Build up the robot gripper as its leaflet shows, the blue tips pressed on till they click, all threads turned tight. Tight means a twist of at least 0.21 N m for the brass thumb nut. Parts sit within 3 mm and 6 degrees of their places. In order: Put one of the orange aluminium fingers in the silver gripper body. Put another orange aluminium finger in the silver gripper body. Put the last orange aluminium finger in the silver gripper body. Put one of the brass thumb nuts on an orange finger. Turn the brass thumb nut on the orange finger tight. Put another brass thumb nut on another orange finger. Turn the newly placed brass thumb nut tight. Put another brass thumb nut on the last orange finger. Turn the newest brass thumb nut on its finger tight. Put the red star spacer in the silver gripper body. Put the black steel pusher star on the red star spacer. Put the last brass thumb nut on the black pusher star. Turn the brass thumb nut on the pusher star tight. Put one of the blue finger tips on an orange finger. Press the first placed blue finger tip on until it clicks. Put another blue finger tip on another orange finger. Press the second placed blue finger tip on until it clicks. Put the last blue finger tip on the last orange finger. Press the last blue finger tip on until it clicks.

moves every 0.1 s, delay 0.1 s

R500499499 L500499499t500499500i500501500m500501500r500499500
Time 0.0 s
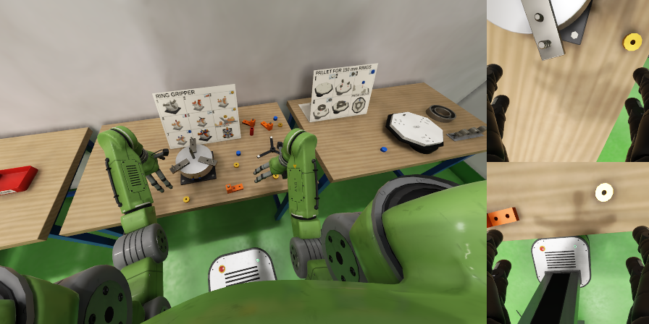C557 R532654333485598512598514512126t518426647i518574647m482574647r482426647e547627257 L412654336506599515542511410126t518574647i518426647m482426647r482574647e438616259

R506500503501501498500t500506500i500494500m500494500r500506500 L497499500500501502500t500494500i500506500m500506500r500494500
R515501508504503495500t500512500i500489500m500489500r500511500e500500501 L492497502501504505500t500488500i500512500m500512500r500488500
R526501516507506491500t500511500i500489500m500489500r500511500e500499501 L485495504502507510500t500489500i500511500m500511500r500489500
R536501523510508487500t500509499i500490499m500490499r500510499e500500501 L477494507503510514500t500491500i500511500m500511500r500489500
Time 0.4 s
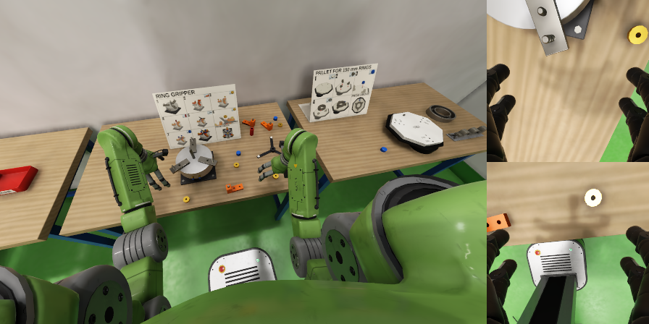C557 R536654336490598516599508509113t518435647i518565647m482565647r482435647e547628257 L410653337501599515538514408113t518565647i518435647m482435647r482565647e438616260

R542499527512509484500t500506500i500489500m500489500r500511500e500505505 L471492509504512518500t500494500i500511500m500511500r500489500e499500502
R544496529513509484500t500505500i500489500m500489500r500511500e500504503 L468489510504514520500t500495500i500511500m500511500r500489500e500502501
R544492529514509484500t500505500i500488500m500488500r500512500 L468485511503514521500t500495500i500511500m500511500r500489500
R543489529515509484500t500507500i500489500m500489500r500511500 L468482513503514522500t500493500i500511500m500511500r500489500
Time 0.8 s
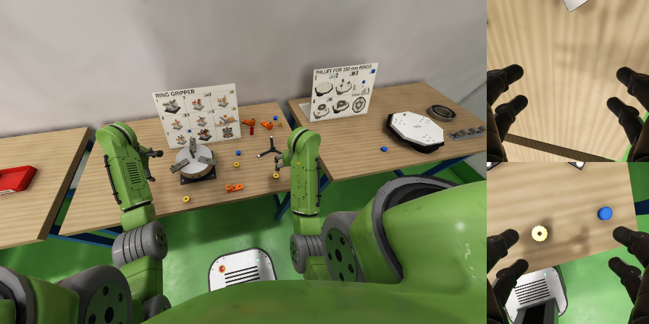C557 R552653347511595530599489498094t518443647i518554647m482554647r482446647e547627259 L398650340482596521518524405094t518557647i518447647m482447647r482553647e438615260

R542485529517509484500t500508500i500489500m500489500r500511500 L469481514503514522500t500492500i500511500m500511500r500489500
R541481529518509485500t500508500i500488500m500488500r500512500 L471478514503514523500t500492500i500511500m500511500r500489500
R539477528519508485500t500509500i500488500m500488500r500512500 L473476514502514523500t500491500i500512500m500512500r500488500
R537473528520507485500t500509500i500495500m500495500r500505500 L474473514502513523500t500491500i500505500m500505500r500495500
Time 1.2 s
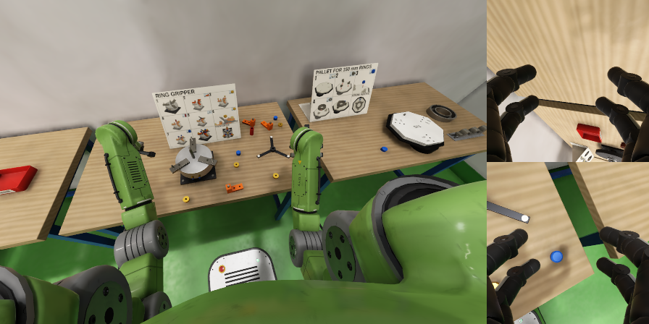C557 R573646362538578549592469478068t518453647i518538647m482538647r482462647e547631262 L382640348455584532485528405069t518546647i518462647m482462647r482538647e438617261

R535470527521506486500t500509500i500495500m500495500r500505500 L476471515501513523500t500492500i500505500m500505500r500495500
R532467526522504486500t500511500 L478468515501512524500t500489500i500503500m500503500r500497500
R529463525523503486500t500504499i500491498m500491498r500509498 L481467515501512524500t500496499i500509498m500509498r500491498
R525460525524502487500t500514497i500476493m500476493r500524493 L484466515501512524500t500485496i500524493m500524493r500476493
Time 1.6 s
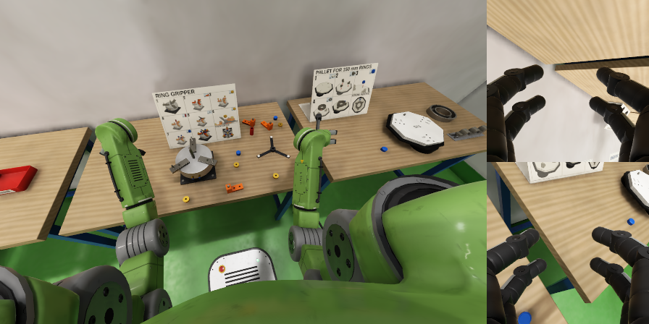C557 R587634373554556563584461462052t518464647i518532647m482532647r482468647e548634265 L373629354439568541462521410053t518536647i518467647m482467647r482533647e438617263

R521458523524500487500t500503500i500501500m500501500r500499500 L487463516501511524500t500498500i500501500m500501500r500499500
R516456520524498487500i500507502m500507502r500493502 L490462515500511524500t500500501i500493502m500493502r500507502
R510455518525496488500 L493461515500510524500
R506456516525495488500e501504501 L495461514500510525500i500494501m500494501r500506501e501499500
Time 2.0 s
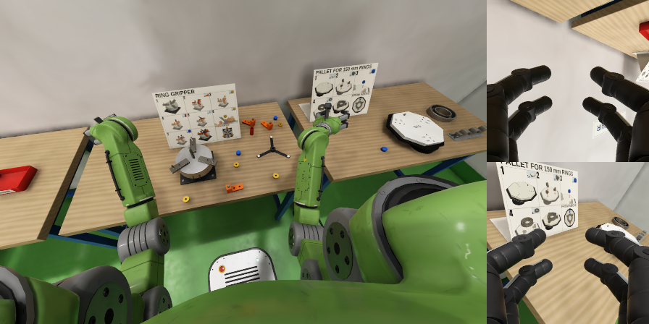C557 R597613385562516577576463447041t518470646i518528646m482528646r482472646e549637268 L366611362426541554441501419041t518530646i518473646m482473646r482527646e438618264

R500457514524492488500 L498459513501509525500
R495458513523490488500 L501458512501509525500
R490461510521488488500 L505459512500508525500
R485463508519486486500 L507458512501508525500
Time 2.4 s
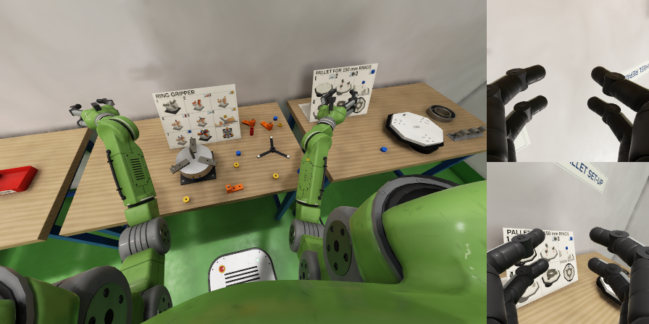C557 R596595392552479583577469444044t518470647i518530647m482530647r482470647e550638270 L365593369424514564435477427045t518531647i518470647m482469647r482531647e438619264

R480468506517485485500 L510459511501508525500
R475473505515483485500 L513460509501507525500
R470480504513480487500 L517460507502507525500
R467486502510478489500 L520460506502506525500
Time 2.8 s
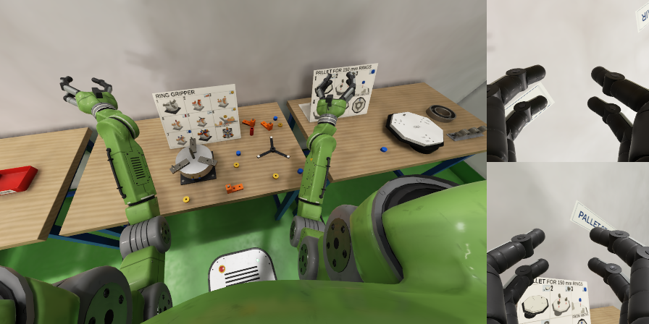C557 R586582395525452584582465455044t518470647i518530647m482530647r482470647e552642273 L370575374431487571441454434045t518531647i518469647m482469647r482531647e438619265

R465493500507476491500 L523462506503506526500
R465501499503474494500 L526463504503506526500
R465511500498474495500 L528465502504506525500
R465521502493475493500 L531466501504507525500
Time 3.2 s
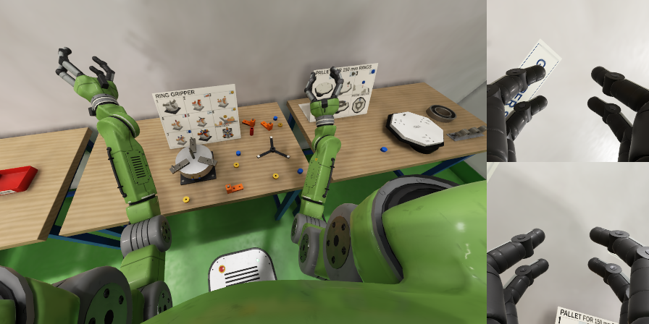C557 R570581395490444582589459482044t518470647i518530647m482530647r482470647e554643275 L381558377448461576456436437045t518531647i518469647m482469647r482531647e437620266

R469530503489477493500 L535469501505507525500
R473538503485479493500 L538471499506507525500
R478543503481482493500 L540475498506507525500
R483547502478484494500 L541479497505507525500
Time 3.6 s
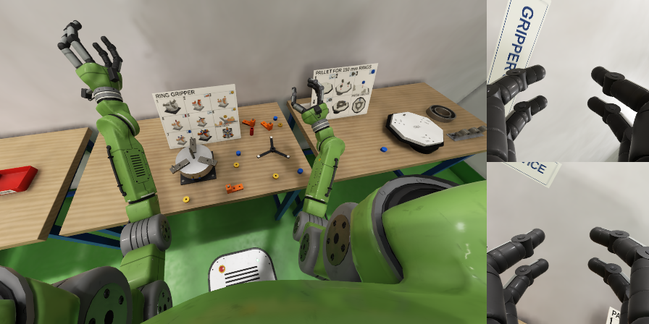C557 R556595397459461583585451518044t518470647i518530647m482530647r482470647e556642276 L398544378473441576476428435045t518531647i518469647m482469647r482531647e437619266

R489549500476488495500 L543484496504507525500
R494550498475491496500 L543488496503507525500
R498550497474493497500 L542494497502506525500
R502549495474496497500 L540500498502505526500
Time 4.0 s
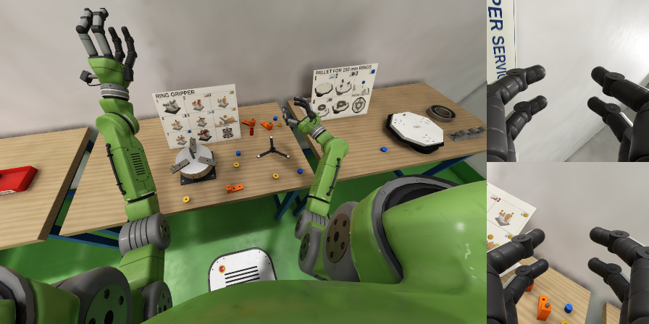C557 R552618397444494583577458549044t518470647i518530647m482530647r482470647e557641277 L417538377504433574497426433045t518531647i518469647m482469647r482531647e437617267

R506548493474498497500 L539506499501504526500
R509547491473500498500 L537511499499503526500
R511544489474502499500 L535515499498503526500
R512542487475503499500 L533519500498503526500
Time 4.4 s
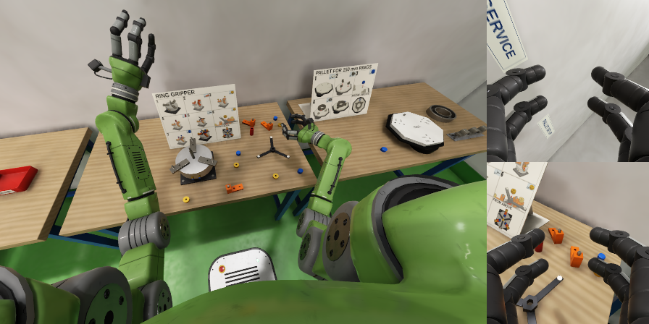C557 R554637395442523578574475562044t518470647i518530647m482530647r482470647e559640277 L433541377529438573519429432045t518531647i518469647m482469647r482531647e437617267

R511535488478503499500 L531523500497503526500
R510529490481503499500 L528527501496503526500
R507521492486502499500 L525530501496503526500
R504514495491501499500 L522532500495503526500
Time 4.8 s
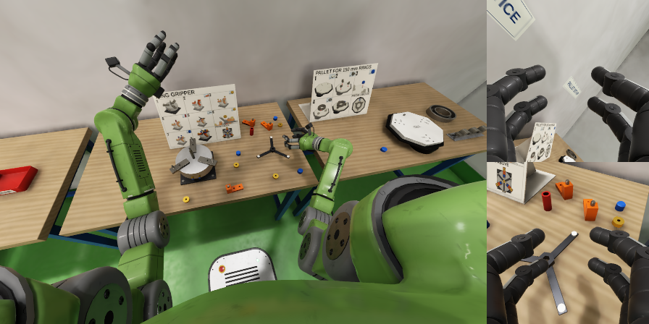C557 R560655390446550568577497564044t518470647i518530647m482530647r482470647e560639279 L449553378554460574545440434045t518531647i518469647m482469647r482531647e437616268

R502507497495501499500 L518535499495503526500
R501502498 L514537498494503525500
L510538497493503525500
L506540497493503525500
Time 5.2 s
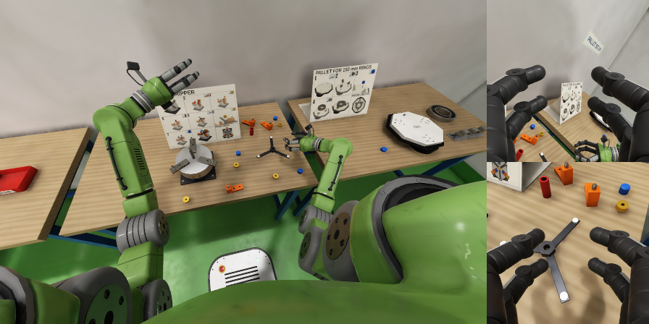C557 R561659389447554565578500563044t518470647i518530647m482530647r482470647e560638280 L457569378567489574563455436045t518531647i518469647m482469647r482531647e437614268

L502541496493503525500
L498541495492503525500
L494541493491502525500
L490540492491502525500
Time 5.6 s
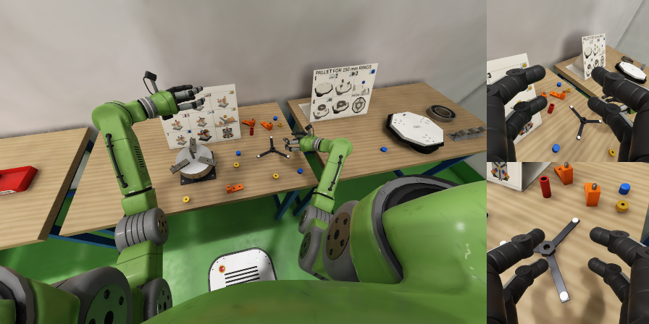C557 R561659389447555565578500563044t518470647i518530647m482530647r482470647e560638280 L458586377568518571573472437045t518531647i518469647m482469647r482531647e437613269

L487538491491502524500
L484534490491502522500
L484530490492502519500
L487524492494501516500
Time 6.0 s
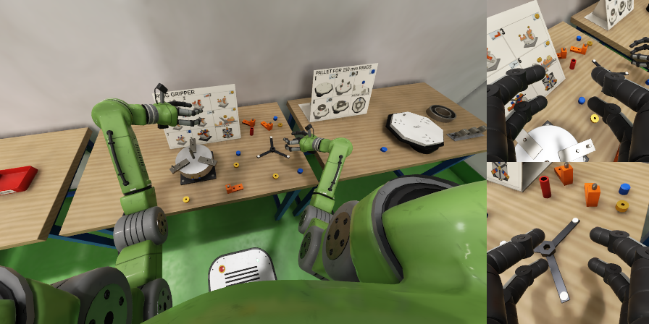C557 R561659389447554565578500563044t518470647i518530647m482530647r482470647e560638280 L451606373557552564578492438045t518531647i518469647m482469647r482531647e437611269

L491516494495501512500
L494510496497501507500
L497505497498500504500
hold
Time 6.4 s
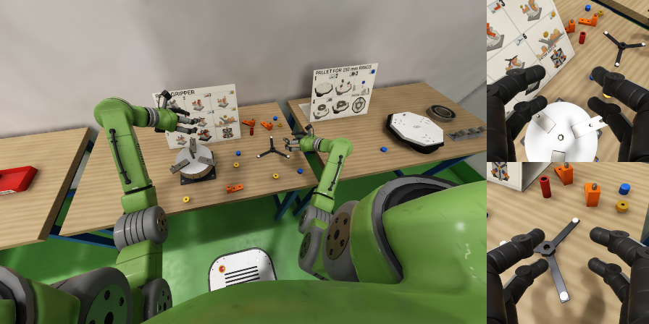C557 R561659389447554565578500563044t518470647i518530647m482530647r482470647e560638280 L447613371549564560577500437045t518531647i518469647m482469647r482531647e437611269

L500499499500500500500
hold
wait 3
R499498498 L500499497
hold
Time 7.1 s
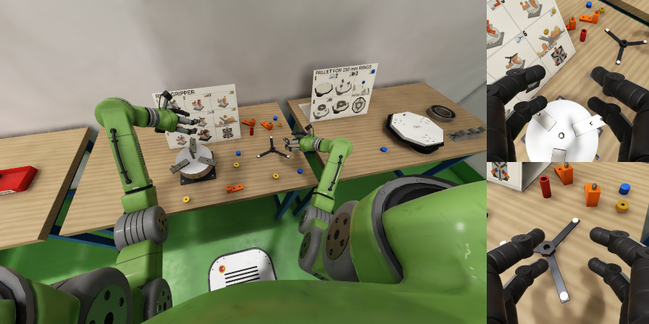C557 R561659389447554565578500563044t518470647i518530647m482530647r482470647e560638280 L447613371548564559577500437045t518531647i518469647m482469647r482531647e438611270

L499499498
hold
hold
B501500500
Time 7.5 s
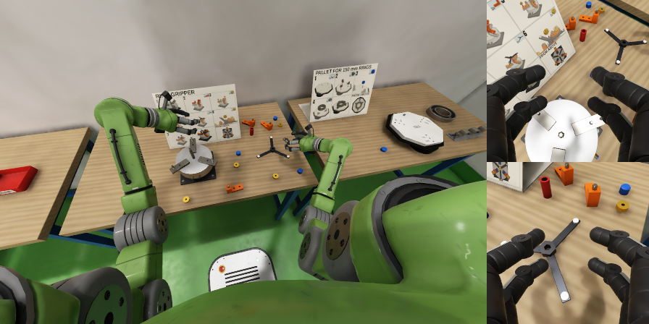C557 R560658389447554565578500563044t518470647i518530647m482530647r482470647e560639279 L447613371548564559577500437045t518531647i518469647m482469647r482531647e438611269

B506501500
B515503500
B526505500
B536506500
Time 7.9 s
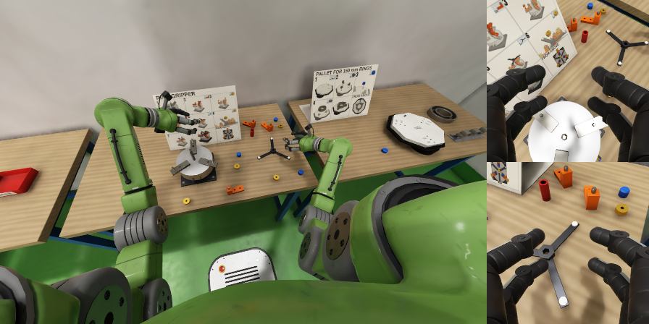C556 R560658390447554566578500563044t518470647i518530647m482530647r482470647e559639281 L447612371548564560577500437045t518531647i518469647m482469647r482531647e437611271

B543507499
B548508499
B551509500
B551509500
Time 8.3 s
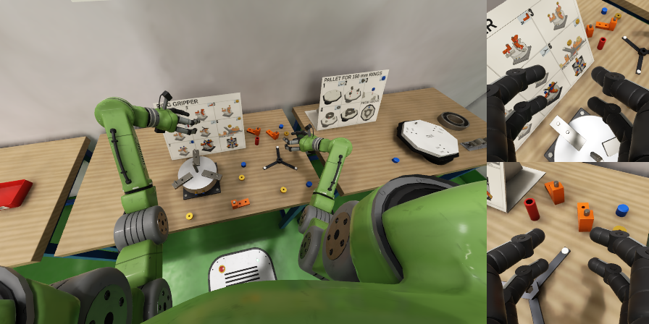C557 R560659389447555565578500563044t518470647i518530647m482530647r482470647e561638277 L447613371548564559577500437045t518531647i518469647m482469647r482531647e439611267

B549508500
B545507499
B538506499
B530505500
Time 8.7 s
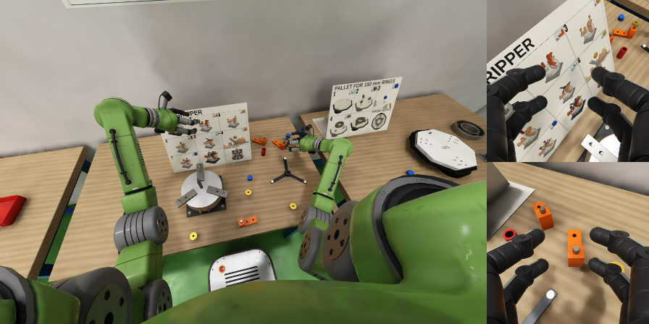C557 R561658388447555565578500563044t518470647i518530647m482530647r482470647e561638277 L447613370549564559577500437045t518531647i518469647m482469647r482531647e439611266

B520504500
B510502500
hold
hold
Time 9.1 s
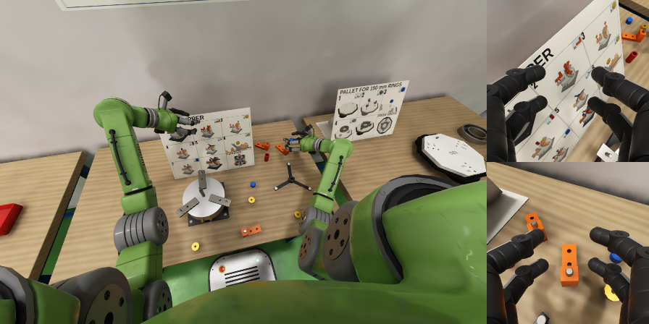C557 R561658387447555565578500563044t518470647i518530647m482530647r482470647e561638277 L448613369549564559577500437045t518531647i518469647m482469647r482531647e439611267

hold
hold
hold
hold
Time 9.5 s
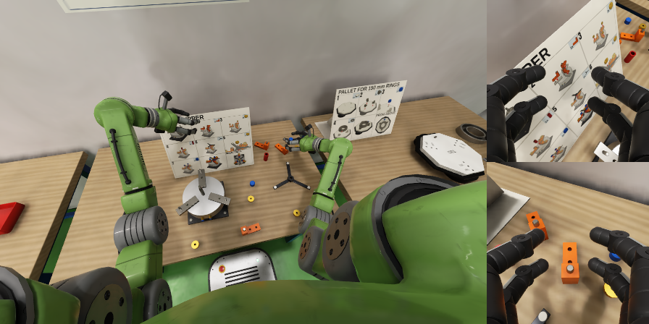C557 R560658389447554565578500563044t518470647i518530647m482530647r482470647e560639280 L447613371548564559577500437045t518531647i518469647m482469647r482531647e437611270

hold
hold
hold
R501509498 L486499496500497500500
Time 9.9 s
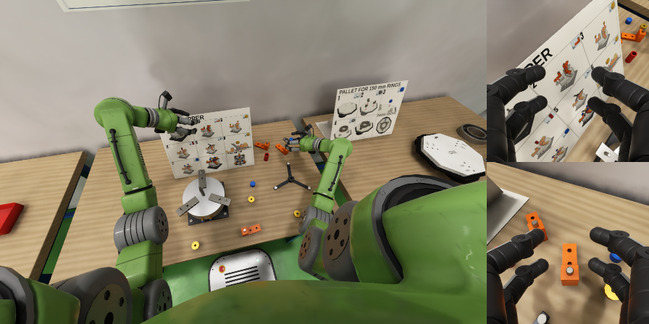C557 R561658388447554565578500563044t518470647i518530647m482530647r482470647e560638279 L447613370548564559577500437045t518531647i518469647m482469647r482531647e438611269

R501517499 L470500495500494500500
R500513499 L457500494500491500500
L450499493500490500500
L450499492500489500500
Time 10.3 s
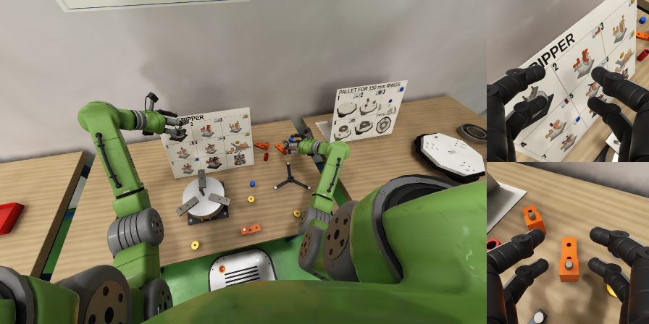C557 R561663389447554565578500563044t518470647i518530647m482530647r482470647e560639279 L436613369544564563582500443045t518531647i518469647m482469647r482531647e435611267

L454499492500490500500
R500499499 L464499494500492501500
L475499496500494501500
L488500498
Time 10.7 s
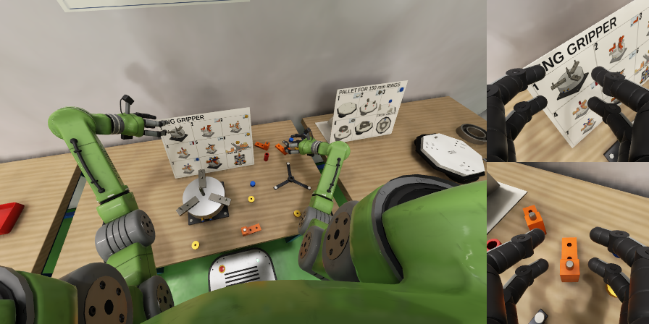C557 R561663389447554565578500563044t518470647i518530647m482530647r482470647e560639279 L416613367534564569590500456045t518531647i518469647m482469647r482531647e430610266

L496500498
hold
hold
R500508499
R500518500 L500499499
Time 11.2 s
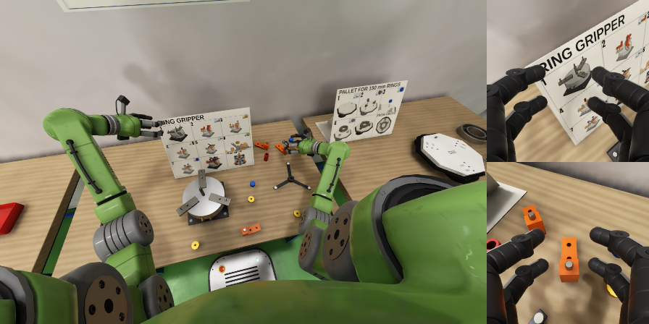C557 R561663389447554565578500563044t518470647i518530647m482530647r482470647e560639279 L413613366532565569590500457045t518531647i518469647m482469647r482531647e429610265

R500521500
R500520499500501500500
R500520499
R500520499t500503500i500497500m500497500r500503500
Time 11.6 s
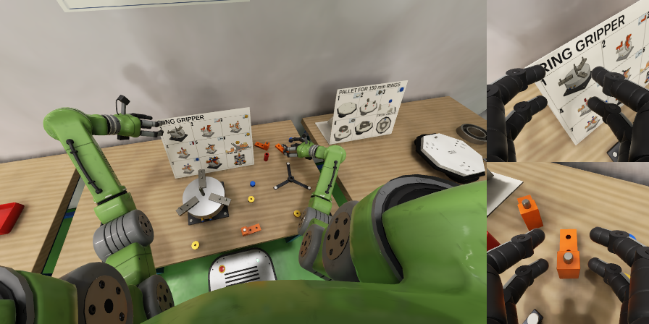C557 R561672389447554565578500563044t518470647i518530647m482530647r482470647e560640278 L413613366532565569590500457045t518531647i518469647m482469647r482531647e429610265

R500518499t500508500i500492500m500492500r500508500
R500517498t500506500i500495500m500495500r500505500
R500510499t500509498i500487497m500487497r500513497
Rt500502500i500498500m500498500r500502500
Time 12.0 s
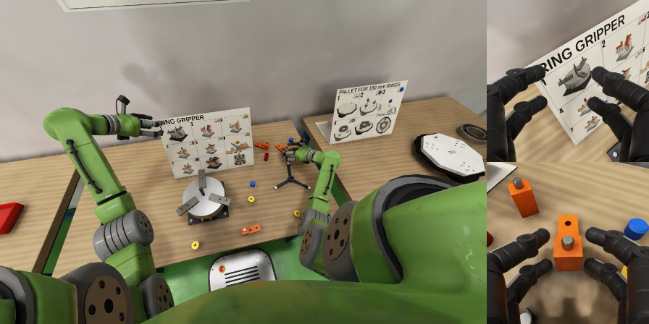C557 R561679389448554565578500562035t518475647i518526647m482526647r482474647e560641278 L413613366532565569590500457045t518531647i518469647m482469647r482531647e429610265

Rt500504501i500496501m500496501r500504501
Rt500508498i500488497m500488497r500512497
Rt500519492i500472487m500472487r500528487
hold
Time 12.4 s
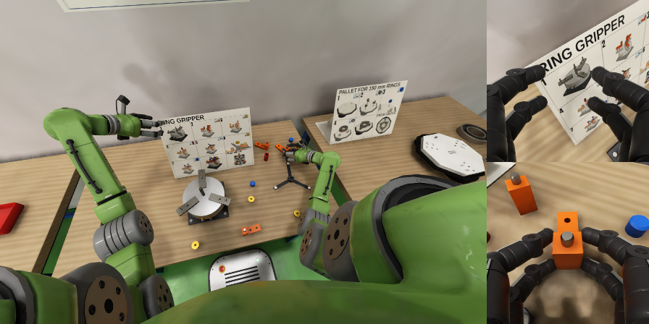C557 R561681389448554566578500562023t518480646i518520646m482520646r482480646e560641279 L413613366532565569590500457045t518531647i518469647m482469647r482531647e429610266

Rt500514493i500478490m500478490r500522490
Rt500513495i500480492m500480492r500520492
hold
R500497499t500515494i500478490m500478490r500523490
R500489499i500477490m500477490
R500481499t500516493r500524489
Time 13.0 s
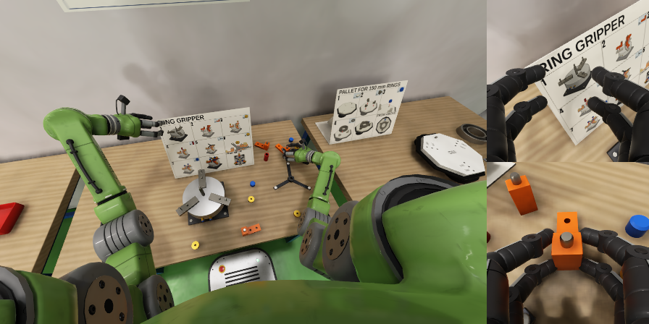C557 R561681389448555566578500562022t518480646i518519646m482519646r482481646e560641278 L413613366532565569590500457045t518531647i518469647m482469647r482531647e429610265

R500478499t500517493i500476489m500476489r500525489
R500481498t500518492i500474488m500474488r500527488
R500488499t500520491i500471486m500471486r500529486
Rr500530485
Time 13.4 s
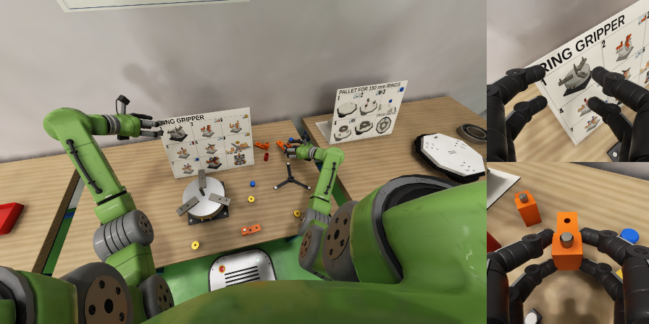C557 R561673389448555566578500562022t518481646i518519646m482519646r482481646e559640278 L413613366532565569590500457045t518531647i518469647m482469647r482531647e429610265

hold
hold
R494486495501497500500
R488472490501494500500
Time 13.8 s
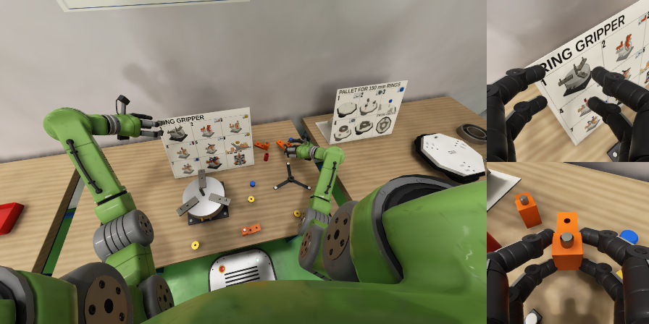C557 R561672388447555565578500563022t518481645i518519646m482519646r482481646e559640278 L413613366532565569590500457045t518531647i518469647m482469647r482531647e429610265

R483461486500492500500
R479455483500491501500
R477451483500490501500
R477451483500490500500
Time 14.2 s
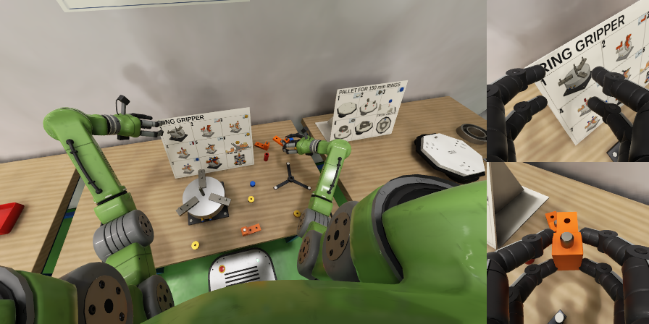C557 R553655383440554559570500571021t518481645i518519646m482519646r482481646e559639277 L413613366532565569590500457045t518531647i518469647m482469647r482531647e429610265

R478451483500490500500
R477452483500489501500
R473456480500487501500
R468463476499485500500
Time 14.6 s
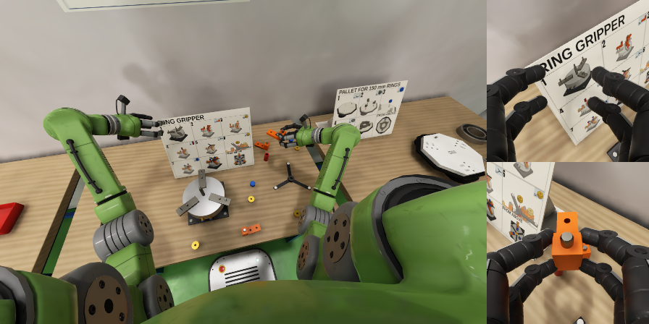C557 R544637376434554552561499579021t518481645i518519646m482519646r482481646e558635279 L413613366532565569590500457045t518531647i518469647m482469647r482531647e429610265

R462474472499483500500e495494505
R458484470500482500500e492498502
R456493469500481501500
R455496468500480501500
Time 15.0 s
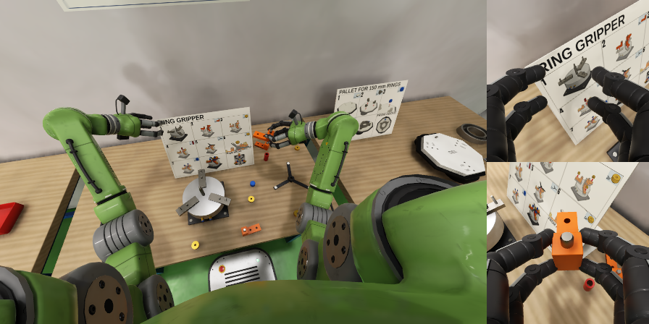C557 R526625363423555533539499592021t518481645i518519646m482519646r482481646e556632280 L413613366532565569590500457045t518531647i518469647m482469647r482531647e429610266

R455499468500480501500
R455499468500480500500
R455500468499480500500
R455500467499480500500
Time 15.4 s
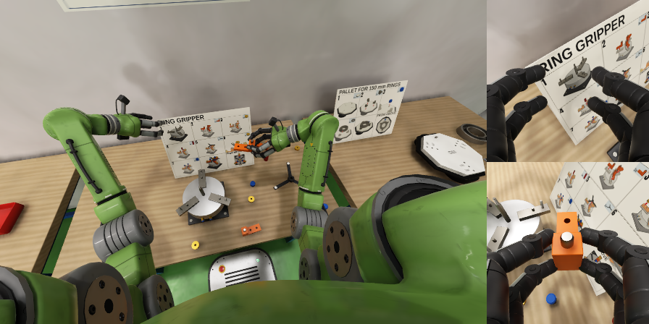C557 R507625349417555510511499599021t518481645i518519646m482519646r482481645e551631278 L413613366532565569590500457045t518531647i518469647m482469647r482531647e429610266

R455499468500480501500
R455499468500480501500e487499503
R455499468500480500500e486499505
R455499468500481500500e484497505
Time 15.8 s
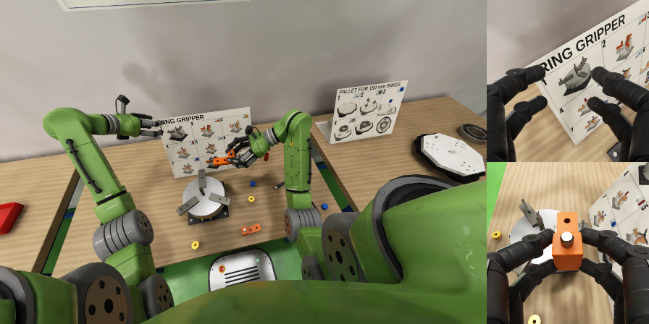C557 R488625335418555486482499598021t518481645i518519646m482519646r482481645e546630278 L413612366532565569591500457045t518531647i518469647m482469647r482531647e429609266

R454499467499481500500e483496506
R455499467500481500500e481496508
R455499467500480501500e479495509
R455501468500481501500e477495509
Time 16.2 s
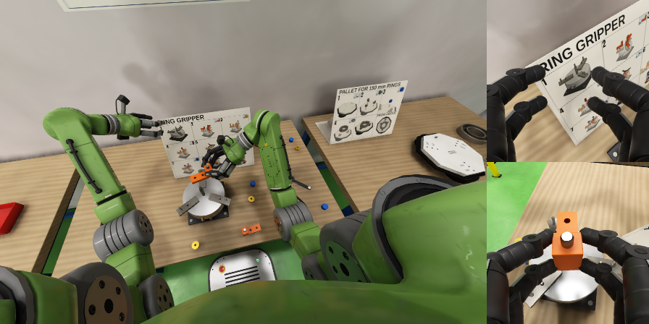C557 R468625321425555464456499590021t518481645i518519646m482519646r482481645e538629280 L413613366532565569591500457045t518531647i518469647m482469647r482531647e429610266

R458510471500483501500
R464519474500485500500
R476529482500489500500
R488535490500495501500
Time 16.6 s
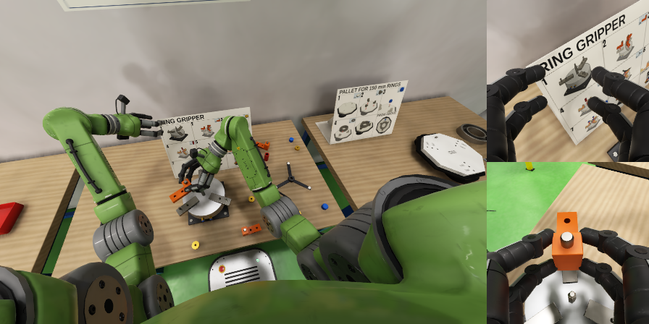C557 R453629310435555448437499577021t518481645i518519646m482519646r482481645e529628283 L414613366532565569591500457045t518531647i518469647m482469647r482531647e429610266

R497532495500498501500
R501523498
R502512499
R501504499
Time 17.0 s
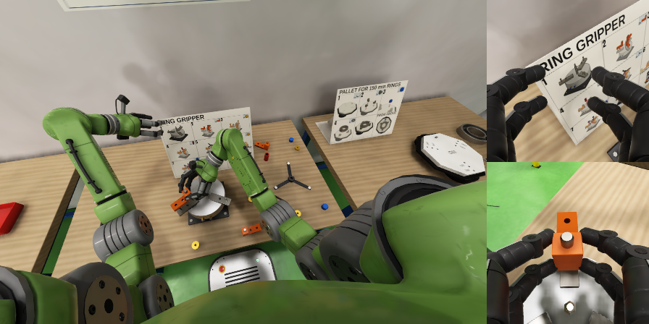C557 R450642308438555444433499574021t518481645i518519646m482519646r482481645e529632281 L414613366532565569590500457045t518531647i518469647m482469647r482531647e429610266

hold
hold
hold
hold
R502499499m500470485
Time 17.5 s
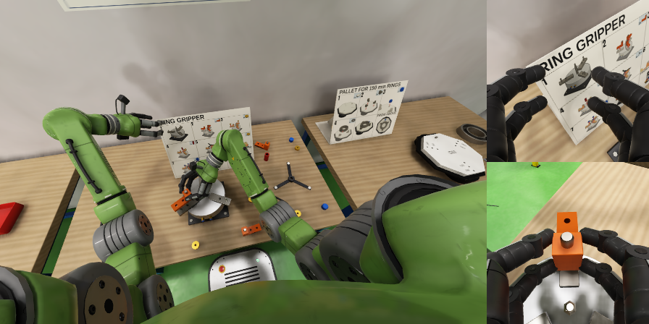C557 R450644308438555444433499574021t518481645i518519646m482519646r482481645e529632281 L414613366533565569590500457045t518531647i518469647m482469647r482531647e429610266

R503499499
hold
hold
hold
R500507501499501500500
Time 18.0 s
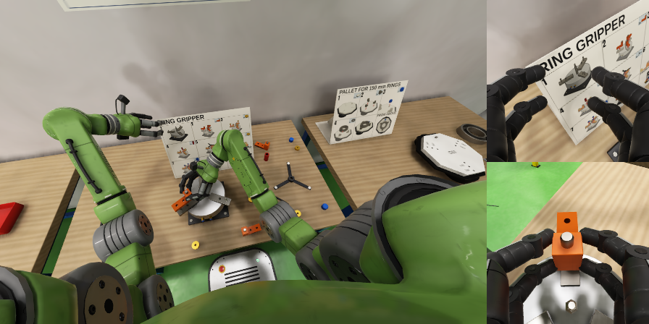C557 R450644308438555444433499574021t518481645i518519646m482519646r482481645e529632280 L414613366533565569590500457045t518531647i518469647m482469647r482531647e429610266

R500514501
R501510500
R501503500
hold
